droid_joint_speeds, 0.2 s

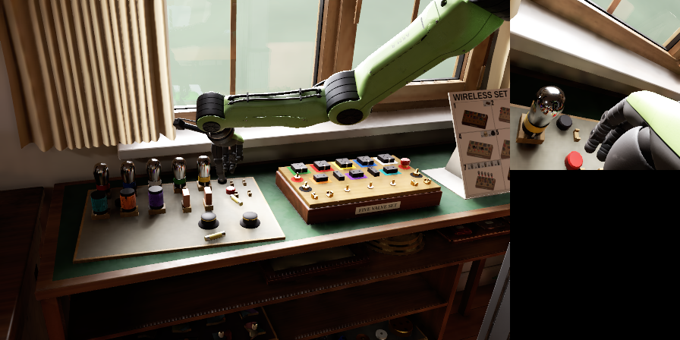R joints 20 40 60 -98 105, 390 -591 92, -4 -1 -100, -58 -81 4, 32, tips 15 23 124, 24 70 125, 6 70 125, -10 40 66. Torso joints 801. Base. Camera 652 377 569, -30 -85 -43, -95 32 3

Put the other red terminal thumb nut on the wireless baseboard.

[-0.02, 0.02, 0.06, -0.04, 0.00, 0.67, 0.000, 0.000, 0.000, 0.000, 0.000, 0.000, 0.000, 0.000, 0.000, 0.000, 0.000, 0.000, -0.077, 0.000, 0.000, 0.00]
